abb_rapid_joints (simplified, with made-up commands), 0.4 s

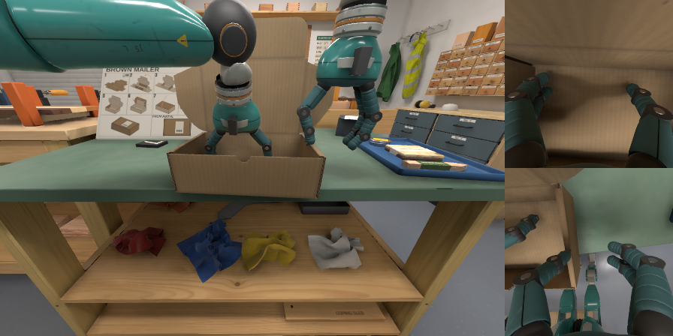R joints 89 55 -56 103 -97 97 -19, 499 -144 938, 8 1 -100, -8 -100 -2, 55, tips 0 -36 145, 12 36 147, -12 36 147. L joints 89 36 -66 95 -126 86 -20, 567 30 871, 41 0 -91, -9 -100 -3, 113, tips 0 66 146, 12 -65 147, -12 -64 147. Torso joints 440. Base. Head 0 24. Camera 194 0 1013, 91 0 -40, 0 -100 0
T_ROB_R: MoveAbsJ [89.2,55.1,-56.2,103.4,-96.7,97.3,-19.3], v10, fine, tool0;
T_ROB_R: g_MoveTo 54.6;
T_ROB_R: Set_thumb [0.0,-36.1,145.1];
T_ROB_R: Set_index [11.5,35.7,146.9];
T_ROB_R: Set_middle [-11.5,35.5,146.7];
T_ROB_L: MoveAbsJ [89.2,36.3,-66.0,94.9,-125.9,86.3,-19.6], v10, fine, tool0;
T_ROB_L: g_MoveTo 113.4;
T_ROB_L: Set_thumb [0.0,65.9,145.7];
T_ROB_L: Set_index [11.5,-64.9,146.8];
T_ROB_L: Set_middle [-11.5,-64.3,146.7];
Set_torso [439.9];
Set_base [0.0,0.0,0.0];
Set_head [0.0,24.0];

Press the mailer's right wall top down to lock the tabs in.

T_ROB_R: MoveAbsJ [88.7,54.5,-57.1,102.7,-97.7,96.9,-19.6], v40, fine, tool0;
T_ROB_R: g_MoveTo 56.0;
T_ROB_R: Set_thumb [0.0,-37.2,145.8];
T_ROB_R: Set_index [11.5,35.8,146.2];
T_ROB_R: Set_middle [-11.5,36.1,146.4];
T_ROB_L: MoveAbsJ [88.3,36.4,-66.4,94.2,-126.1,84.9,-20.3], v40, fine, tool0;
T_ROB_L: g_MoveTo 98.6;
T_ROB_L: Set_thumb [0.0,58.9,146.7];
T_ROB_L: Set_index [11.5,-64.2,146.6];
T_ROB_L: Set_middle [-11.5,-47.7,150.1];
Set_torso [438.2];
Set_base [-0.1,-0.1,0.0];
Set_head [0.0,23.9];
